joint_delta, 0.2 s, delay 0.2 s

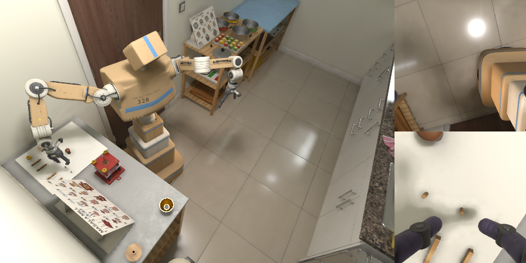R joints 37 126 -83 112 -43 14 45, 68 -624 71, 0 1 -100, 79 62 0, 37, tips 0 -27 146, 0 27 146. L joints 127 -13 104 92 84 34 -77, 385 414 254, 0 0 -100, 0 -100 0, 126, tips 0 75 146, 0 -74 147. Torso joints 493. Base. Camera 1000 -517 1305, -41 45 -79, 64 76 10

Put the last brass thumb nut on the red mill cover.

R491509446447544538347501i500500500 B500500500
